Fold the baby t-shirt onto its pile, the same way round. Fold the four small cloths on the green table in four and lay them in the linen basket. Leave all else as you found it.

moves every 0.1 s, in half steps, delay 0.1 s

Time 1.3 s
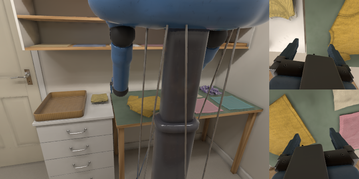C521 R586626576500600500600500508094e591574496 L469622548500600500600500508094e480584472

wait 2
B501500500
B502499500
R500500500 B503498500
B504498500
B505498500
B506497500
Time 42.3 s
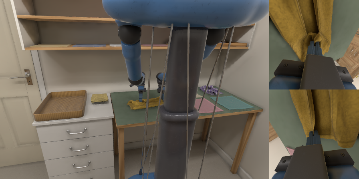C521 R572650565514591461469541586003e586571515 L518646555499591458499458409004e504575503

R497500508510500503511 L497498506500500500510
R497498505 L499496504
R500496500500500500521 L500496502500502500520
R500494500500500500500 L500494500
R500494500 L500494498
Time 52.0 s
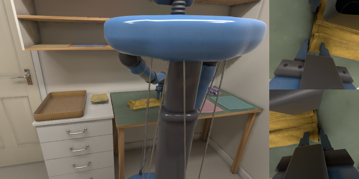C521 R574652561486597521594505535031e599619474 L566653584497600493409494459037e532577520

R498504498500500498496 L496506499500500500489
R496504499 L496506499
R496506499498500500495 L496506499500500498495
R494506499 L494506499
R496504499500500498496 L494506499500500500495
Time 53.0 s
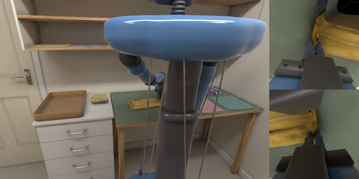C521 R572652560487597521594505535010e599619474 L564653583497600493409494459011e529581518

R496506499500500498497 L494506499500500500497
R494506497 L492506497
hold
hold
hold
hold
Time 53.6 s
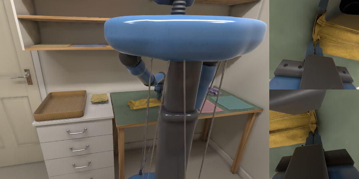C521 R571652560488597522594504535006e598619474 L563653583497600493409494459007e529583517

R496506499
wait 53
R495496497503500504500 L492496499504500499500
R493488495507500505500 L490484499508500499500
R491482495508500503500 L490478499510500499500
R489476495508500503490 L490474497510498497500
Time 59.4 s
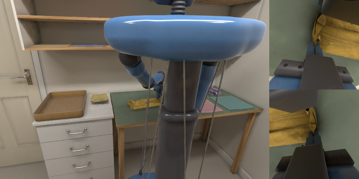C521 R570650560486596525594505535006e599620472 L562650583498600497409497459006e527587514

R489474493510502503500 L487474494510498497500
R487476494510502503500 L487476494510500497500
R485476496510500503500 L485478494510500497500
R485474496510500503500 L483476494510498497500
R483476492508500503500 L483476494510498497500
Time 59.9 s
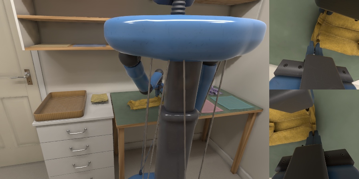C521 R566643558484592535594503534005e600620468 L558643582502600508409505458006e522597506

R479476491508500503500 L481476493510498497500
R477474491510500503500 L479476491509500495500
R477476491510500503500 L477476491509500495500
R474476489508500503500 L474476489509498495500
R472476490508500503500 L472478490509498495500
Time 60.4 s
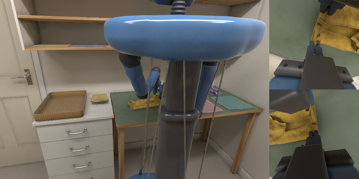C521 R561637556482589542594503535005e600620466 L552637580506599516410512458006e518602502

R470480490508500501500 L470480490509498495500
R470480488506502501500 L468480488507498495500
R468480486506502501500 L466480487507498493500
R466482487506500501500 L466482487507498493500
R464484487 L464484487505498493500
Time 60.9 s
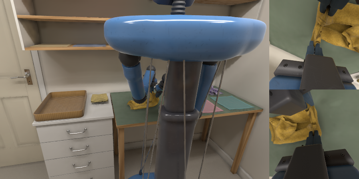C521 R551631553481585549594501534005e599620465 L542630576512596525412522457006e510609494

R462484485504500499500 L464486487505498491500
R462486485 L462490487505498491500
R462490485 L462490485503498492500
R462492485 L462492485503498492500
R460494486 L460494486503498492500
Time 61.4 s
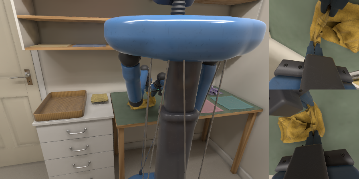C521 R541627549482584551594500534005e596620467 L533627573519594528415530457006e505612490

R459496484502500498500 L460496486503498492500
R459498484 L459498484503498490500
R462500485 L460500486501498490500
R462502485498500498500 L460502486501498490500
R462504485 L462504485501498490500
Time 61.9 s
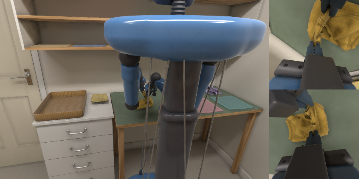C521 R529627545483584551594498534005e590619470 L520627568528591531420540456006e498615483

R462506485 L464508485501498490500
R464508485500502498500 L464508487501498490500
R466510487 L466510487501498490500
R466510487498500498500 L468512488499498490500
R468512488 L468514488499496490500
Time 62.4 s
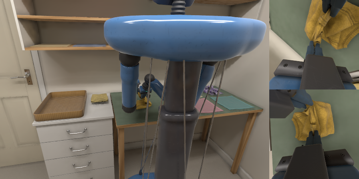C521 R520629541485585551594497533005e586618471 L511629565536588532424547455006e494617478

R470514488497500496500 L470514488499496490500
R472516488495500497500 L472516490499498490500
R474516489496500499500 L474518489499498490500
R477516491496500499500 L474518489497498490500
R479518491495500497500 L477516491497498490500
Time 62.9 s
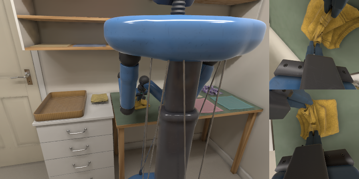C521 R511634538487587547594496533005e580617473 L502634562544584531431554451006e491618473

R481518491495500497500 L479518493497498490500
R481518493495500497500 L483520494497498490500
R483518494495500497500 L485518494497498490500
R485518494494500497500 L485518494494498489500
R487518494494502497500 L487518494495498491500
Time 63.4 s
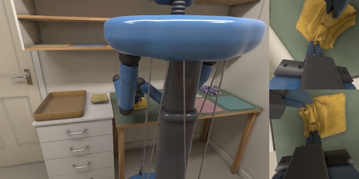C521 R506639536490590543594495533005e576616474 L498639560552580528438559448006e489618472

R489518495494502497500 L489518495495498491500
R491518495494500497500 L489518495495498491500
R494516497494500497500 L492516497495498491500
R494514497495500497500 L494514499497500492500
R498508498 L496508499497500496500
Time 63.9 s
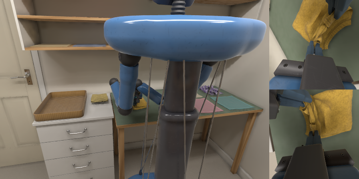C521 R503644536494592538594493533005e574614476 L495644559559577525444561444006e487618472

hold
hold
L500498500500500500495
R500500500 L500500500
R500504500 L502504502
R500508500498500500511 L502506502500500500510
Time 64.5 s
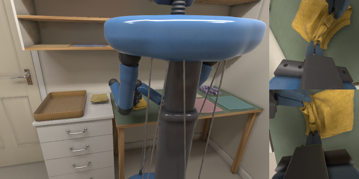C521 R503645536493592538594493533005e574615476 L495645559559577524444561444005e487618472

R502506500 L502504500500500500511
R502500500500500500521 L500498500500500500521
hold
L500496500
R500498500
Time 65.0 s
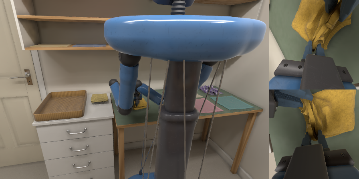C521 R504646536493593537594494533026e574615476 L495645559559577524444561444016e487618472

R498498500 L498498498
R492498497498500502500 L491500495
R483498492497500506500 L483500494
R477498491495498509500 L479498491
R474498489491496511500 L474496489
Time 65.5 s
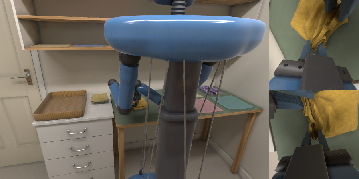C521 R500645534489593535594498533026e573614476 L492645558559577524444561444025e486618472

R472494488490498514500 L470494488
R470488488490498516500 L470488488
R470476490492496515500 L472476490
R475464491494496515500 L475464491
R479460491494498515500 L479462491
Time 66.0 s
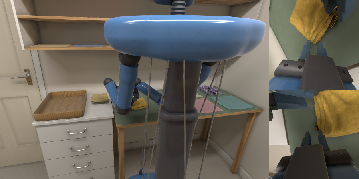C521 R493641532477593528593512536026e572614477 L484641555559577524444561444025e484618472

R483466492496498513500 L483466492
R492480497 L492478497
hold
hold
hold
R500496498 L500496498
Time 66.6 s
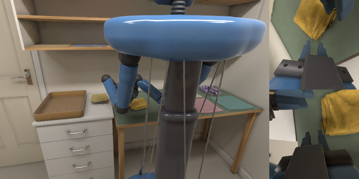C521 R490635531470592525591520536026e571613478 L481635554559577524444561444025e482617474

R500482498e502484500 L500482498e500484498
R500464500500500502500e502466500 L500466500e500466498
R500454500e500458500 L500454500e500458500
R502452500e498458502 L502450500e498460502
R500454500e498460502 L500454500e500460500
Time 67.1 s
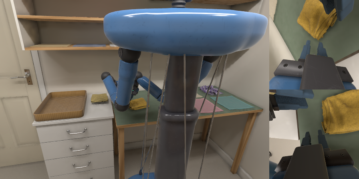C521 R490628531469592525591521536026e571607478 L481628554559577524444561444025e482611474

R500460500e500460500 L500462500e500460498
R500474500e504462497 L500474500e503462495
hold
hold
hold
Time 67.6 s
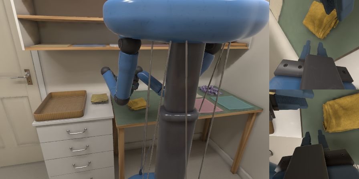C521 R490620531469592525591521536026e571598478 L481619554559577524444561444025e482601474

hold
hold
R512498500500500498500 L504502499498494502500
R527500504 L510504499494488503500
R542500508500500498500 L516506500491482505500
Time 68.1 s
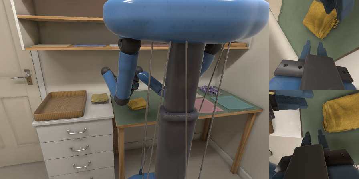C521 R492620531470592525591520536026e573598478 L482620554558578525445560441025e483602473

R550500511499502496500 L518508501487476506500
R554500513 L522510501485474506500
R554500513499502496500 L520510501487474508500
R556502510499502496500 L520508501487474508500
R554500511499502496500 L520510499485474506500
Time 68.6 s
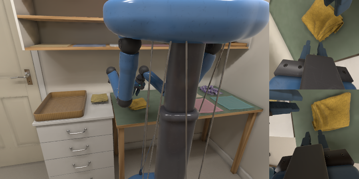C521 R504620534473593525592518535026e579600477 L487622555548584527456549425025e487603470

R554500511499502496500 L518508501487474506500
R554502513499502496500 L518508501487474508500
R554502513499502496500 L520510501485474508500
R556500510499502494500 L520510501487476506500
R554500511 L518508499487476506500
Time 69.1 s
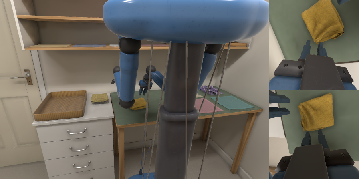C521 R521621537477594525593515533026e587603474 L493625555534591525476534409025e491603469

R554500513501502496500 L518508499485474506500
R554502513501502496500 L518506501487474506500
R554500513499502496500 L518506501487474508500
R554500511499502494500 L518508501485474508500
R554500511 L518508501487476506500
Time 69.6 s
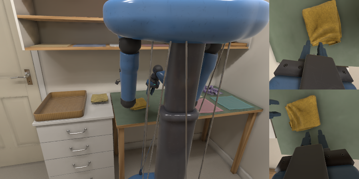C521 R537621540480595525594511532026e593604471 L498628555521596519498520402025e493603471

R556502512499502496500 L516506502488474504500
R554502513499502496500 L516506500492472503504
R554500511499502496500 L518506499494472501500
R554500511499502496500 L516506500496470501505
R554500511499502494500 L516506502496470501500
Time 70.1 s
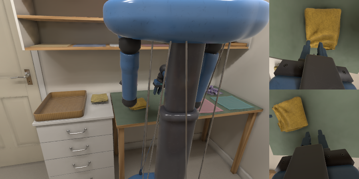C521 R551621543484596525595508530026e597605469 L502629555515598515521512403025e495603472

R554500513 L516506502496470501505
R554502513501502496500 L516506502498470500500
R556502512501504496500 L516506502498470500500
R556500510499504496500 L516506500496472501500
R554500511499502496500 L516504500496472501504
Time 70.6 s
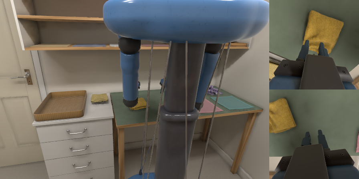C521 R566622546488596525596505529026e599605467 L507631556509598516548510413032e496603472

R554500513499500494500 L516506502496470501500
R554500513499502494500 L516506502496470501500
R554502513 L516506502496470499500
R554502511501502496500 L516504502496470499503
R554500511501502496500 L514504502498470500500
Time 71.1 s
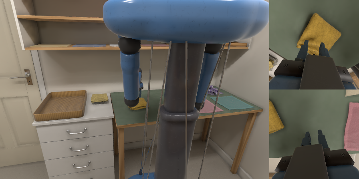C521 R581622549492597524596502527026e601605467 L511633556505599514571506430036e498602473

R554500513499502496500 L514504500498472500500
R554500513499502494500 L516506500496472501500
R552500511 L514506502496470501504
R548500509499502496500 L514504502496470501500
R542500508499502496500 L514504500496470501500
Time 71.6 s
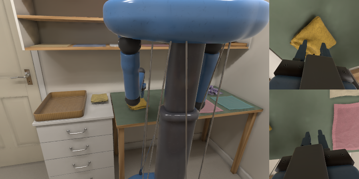C521 R598622552496597524597498525026e602605469 L516635556500599511589505456043e500602476

R531500506 L514504500496470501500
R521500505 L514504500496470501503
R510500503500502498500 L514504500496470501500
L514504502496472501500
R500500500 L514504502498472498500
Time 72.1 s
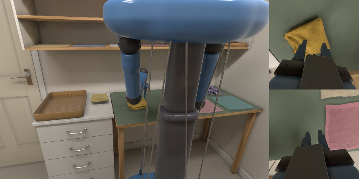C521 R604622553498597524597496524026e603605470 L520636556497600507598504483046e502601479

L514504500498470498504
L512504500496470501500
L512502500496470501500
L514502502496470501500
L514502502496472501503
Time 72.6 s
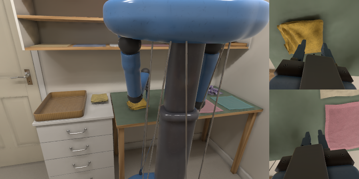C521 R604622553498597524597496524026e603605470 L523637557496600503600504509050e504600481

L512502500496474501500
L508502501498478500500
L506500501498482500500
L504500499498488500500
L502500500500494500500
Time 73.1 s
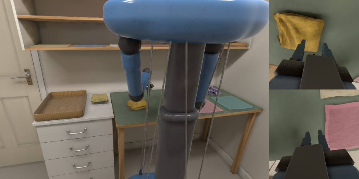C521 R604622553498597524597496524026e603605470 L526638557495600498594505533053e506598484

hold
hold
L500512498
L500522498499500504500
L498526498497500506500
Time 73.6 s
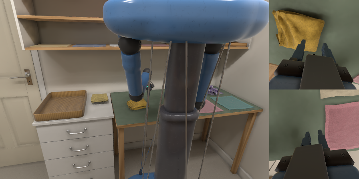C521 R604622553498597524597496524026e603605470 L527640557494600498594506534053e506598484

L498526500497500506500
L500526500499500506500
L500526500499500504500
L498524498
L498520500
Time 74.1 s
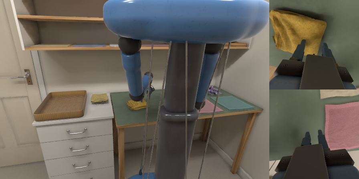C521 R604622553498597524597496524026e603605470 L526647557489599496593512534053e507598484

L500518500
L500516500
L500512500
L500510498
hold
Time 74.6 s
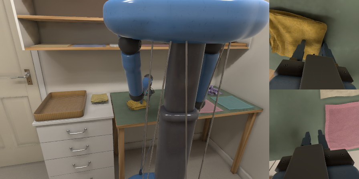C521 R604622553498597524597496524026e603605470 L526651557489599496593512534053e506598484

L500506500
hold
hold
hold
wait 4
L500504500500502500495
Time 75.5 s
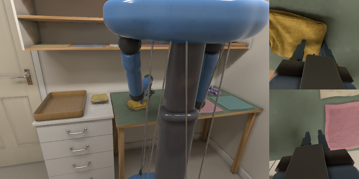C521 R604622553498597524597496524026e603605470 L526652557488599496593512534054e507598484

hold
hold
hold
L500504500502500498495
L498504498
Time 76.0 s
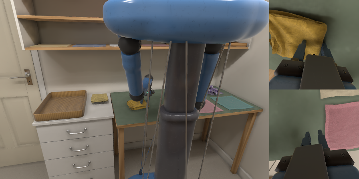C521 R604622553498597524597496524026e603605470 L526652557488599496593513534045e507598484

L498504498502500498495
L496504499
L496504499500500498494
L495504497
L494504497500500500494
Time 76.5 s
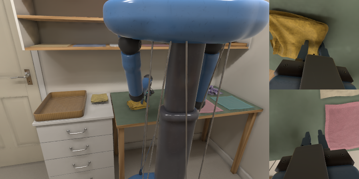C521 R604622553498597524597496524026e603605470 L525652556489599496593512534035e506599484

L494504497
L495504497500500500495
L494504497
L494504497500500498495
L494504497
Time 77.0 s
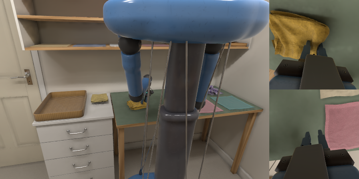C521 R604622553498597524597496524026e603605470 L524651556488599496593512534021e506599483

L494504497500500500494
L492504497
L492504497500500500494
L491504495
hold
